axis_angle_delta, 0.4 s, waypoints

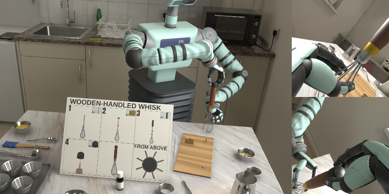R 456 9 1062, 0 0 -100, 6 100 0, 22, tips 14 21 105, 18 55 105, 3 56 105. L 460 13 882, 35 -94 -5, -94 -35 -5, 22, tips 13 -20 104, 18 -53 105, 4 -56 105. Base. Camera 1472 -874 1582, -81 42 -42, 44 90 5

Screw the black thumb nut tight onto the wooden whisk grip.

right position: 0.2 -0.1 0.0; rotation: -0.01 0.00 1.00 49.7; gripper: 3.7; thumb: -0.1 -0.6 0.0; index: 0.0 0.8 0.0; middle: 0.0 0.8 0.0
left position: 0.0 0.0 0.0; gripper: 0.7; thumb: 0.1 -1.4 -0.3; index: -0.1 0.8 -0.2; middle: 0.0 0.6 -0.2
base: 0.0 0.0 0.0
